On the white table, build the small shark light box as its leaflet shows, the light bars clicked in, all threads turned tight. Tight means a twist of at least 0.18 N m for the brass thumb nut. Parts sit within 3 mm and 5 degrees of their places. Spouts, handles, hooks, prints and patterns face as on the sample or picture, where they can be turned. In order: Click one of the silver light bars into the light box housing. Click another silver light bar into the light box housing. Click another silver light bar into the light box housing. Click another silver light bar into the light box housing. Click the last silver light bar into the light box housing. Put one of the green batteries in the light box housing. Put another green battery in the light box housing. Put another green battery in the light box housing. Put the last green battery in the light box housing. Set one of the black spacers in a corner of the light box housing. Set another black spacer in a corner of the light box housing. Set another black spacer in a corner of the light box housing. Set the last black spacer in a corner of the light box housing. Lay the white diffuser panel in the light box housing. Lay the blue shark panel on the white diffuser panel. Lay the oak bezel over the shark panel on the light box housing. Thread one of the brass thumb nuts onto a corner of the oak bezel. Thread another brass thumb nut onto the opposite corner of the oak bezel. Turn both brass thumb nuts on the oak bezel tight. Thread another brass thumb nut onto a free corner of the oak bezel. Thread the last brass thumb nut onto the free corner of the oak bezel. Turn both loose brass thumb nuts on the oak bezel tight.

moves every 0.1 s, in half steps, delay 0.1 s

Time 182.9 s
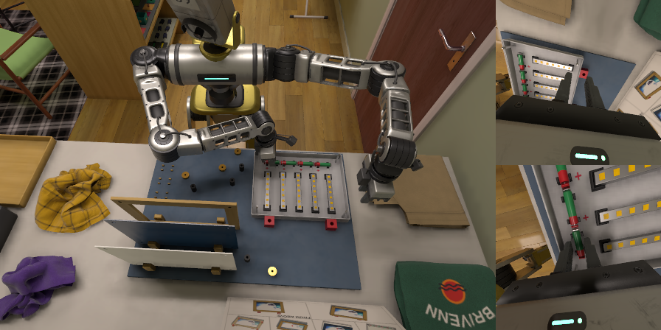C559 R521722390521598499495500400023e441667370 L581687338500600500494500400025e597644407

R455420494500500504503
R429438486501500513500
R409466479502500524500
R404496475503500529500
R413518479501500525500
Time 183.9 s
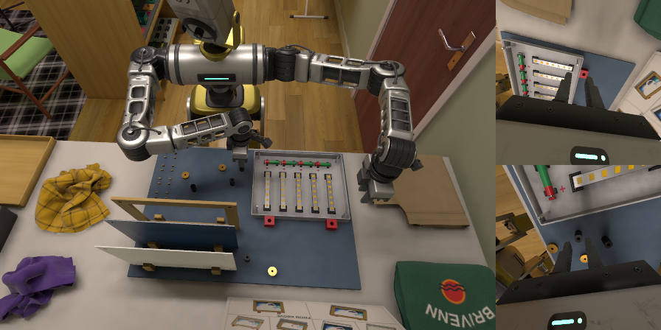C559 R494716385500600500494500400026e424661366 L581687338500600500494500400025e597644407

hold
R502514499
R502528499
R500532500502500499500
R500528500
R500518500
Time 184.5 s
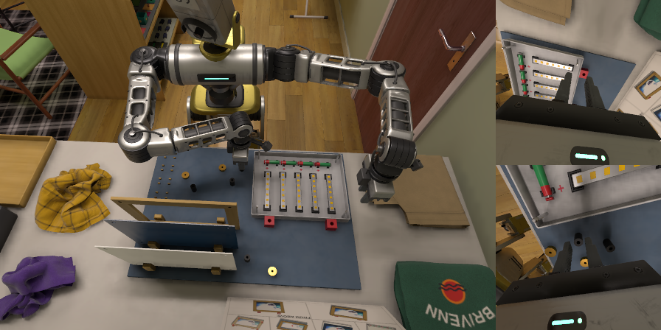C559 R494722385500600501494501400026e424664366 L581687338500600500494500400025e597644407

R500508500
R500502500
hold
R500500500500500500474
hold
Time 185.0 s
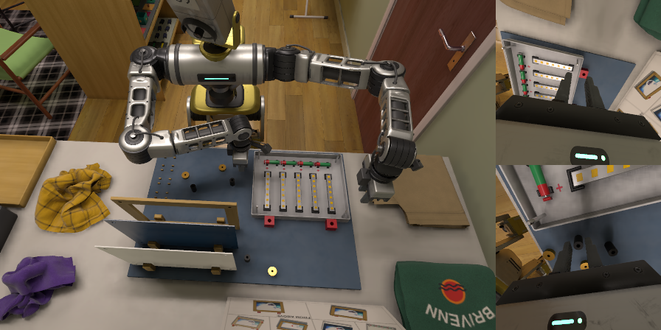C559 R494723385500600500494500400026e424664366 L581687338500600500494500400025e597644407

hold
hold
R500496500
R503476501
R506452503
R521434516
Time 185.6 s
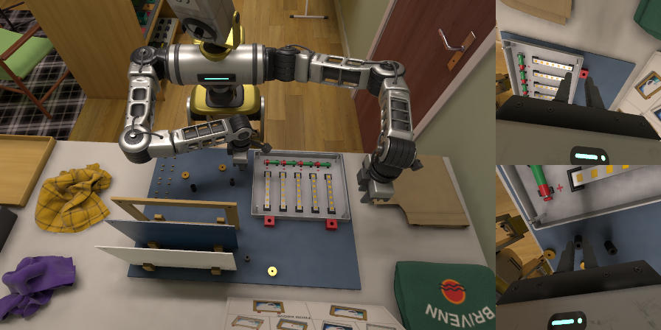C559 R494721385500600501494501400016e424663366 L581687338500600500494500400025e597644407

R539430528
R556442541
R563462544
R552488537
R532508523
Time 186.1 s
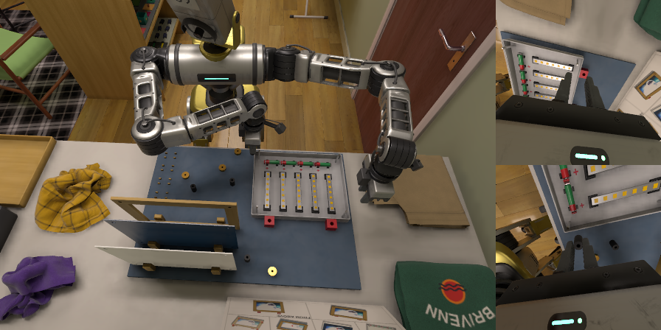C559 R506706392500600500495500400016e438655368 L581687338500600500494500400025e597644407

R515510510
hold
hold
hold
R500504500
R500508500
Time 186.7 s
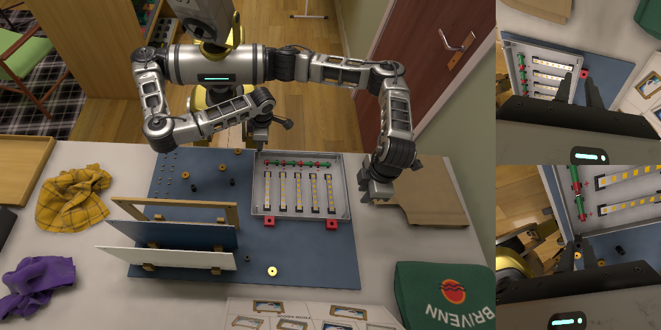C559 R510707395500600500494500400016e443655370 L581687338500600500494500400025e597644407

R500512500498500501500
R498512501
R498512501
R500510500
R499510498
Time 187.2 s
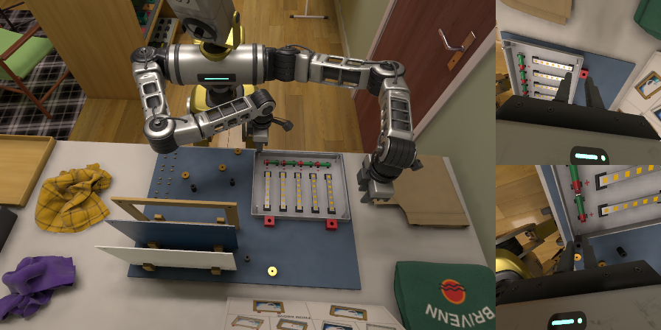C559 R510710396500600500494500400016e443657370 L581687338500600500494500400025e597644407

R500512500
R500512500
R500512500
hold
R500500500
